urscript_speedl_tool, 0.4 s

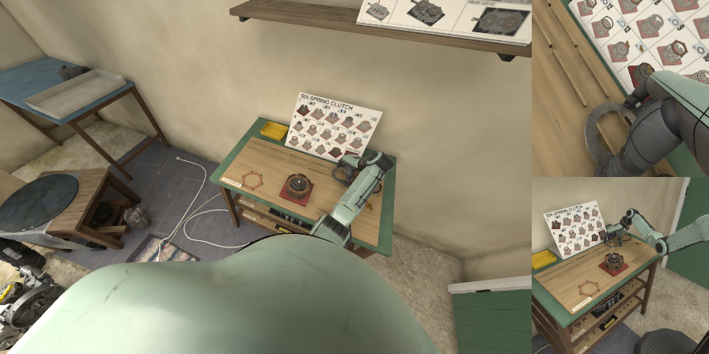R 402 738 552, 0 100 0, -7 0 100, 69, tips 20 -3 149, 20 117 150, 8 53 78, -13 50 71. Base. Camera 767, 0 81 59, 100 0 0

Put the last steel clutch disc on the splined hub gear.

speedl(in_tool([0.036, -0.010, -0.050, 0.00, 0.00, 0.00]), a=5)
rq_move(136)
set_thumb([0.000, 0.000, 0.000])
set_index([0.000, 0.000, 0.000])
set_middle([0.000, 0.000, 0.000])
set_ring([0.000, 0.002, -0.003])
set_base([0.000, 0.000, 0.000])
